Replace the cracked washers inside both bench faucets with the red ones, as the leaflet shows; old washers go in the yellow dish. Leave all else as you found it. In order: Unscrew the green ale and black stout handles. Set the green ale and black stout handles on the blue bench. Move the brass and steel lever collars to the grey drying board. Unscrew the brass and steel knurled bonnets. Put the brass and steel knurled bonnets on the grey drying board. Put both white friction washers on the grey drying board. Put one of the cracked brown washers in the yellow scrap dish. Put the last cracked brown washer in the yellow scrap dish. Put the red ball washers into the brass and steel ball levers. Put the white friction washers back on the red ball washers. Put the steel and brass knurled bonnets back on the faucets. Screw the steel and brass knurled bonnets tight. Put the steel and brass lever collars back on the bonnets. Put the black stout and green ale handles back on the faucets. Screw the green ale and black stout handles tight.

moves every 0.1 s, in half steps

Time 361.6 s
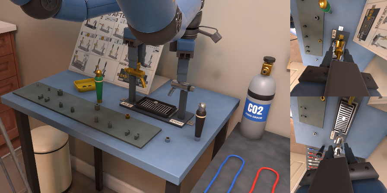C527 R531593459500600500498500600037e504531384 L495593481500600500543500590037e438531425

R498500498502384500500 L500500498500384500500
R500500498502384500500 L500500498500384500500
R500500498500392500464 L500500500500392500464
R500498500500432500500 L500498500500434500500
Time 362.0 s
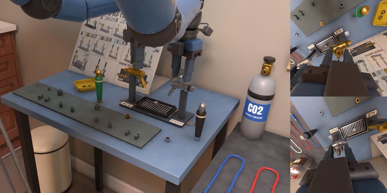C527 R531593458500600500423500563037e504531383 L495593481500600500458500591037e438531426

L498498500500478500500
hold
R500500500500500500500
L500500498500500500500
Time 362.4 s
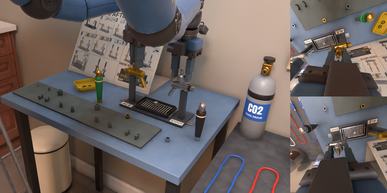C527 R531593458500600500416500555037e504531383 L495593481500600500450500586026e438531426

hold
hold
R500498500500508500500 L500500498500508500500
R500498500500550500500 L500500498500550500500
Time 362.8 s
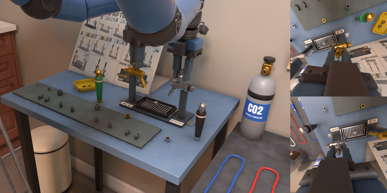C527 R531593458500600500418500557025e504531383 L495593481500600500451500587026e438531426

R500498500500594500500 L500500498500594500500
R498498500500612500500 L500500498500612500500
R498498500500616500500 L500500498500616500500
R498498500500616500500 L500500498500618500500
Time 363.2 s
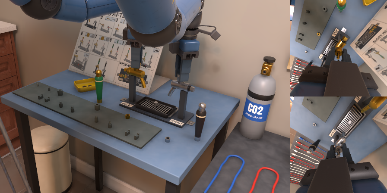C527 R531593458500600500483500599025e504532383 L495593481500600500528500596026e438531425

R498498500500616500500 L500500498500618500500
R498498500500616500500 L500500498500618500500
R498498500498616500500 L500500498498616500500
R498498500498616500500 L500500498498616500500
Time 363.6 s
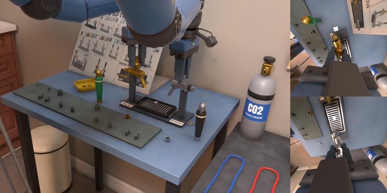C527 R531593458500600500566500575025e504532383 L495593481500600500592500539026e438531425

R500498500500618500500 L500500498498618500500
R500498500500618500500 L500500498498618500500
R500498500500616500500 L500500498498616500500
R500498502500616500500 L500500498500616500500
